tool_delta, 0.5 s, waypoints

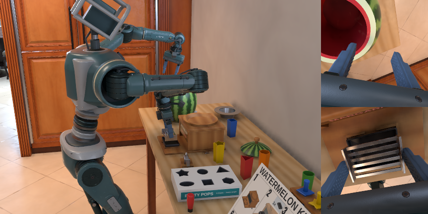R 38 674 1584, 16 99 3, 18 0 -98, 91. L 50 476 1975, -24 97 8, -91 -26 33, 60. Base. Camera 750, 0 33 95, 100 1 0

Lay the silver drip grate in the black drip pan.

R505499513501492499497 L500500500 B500500500
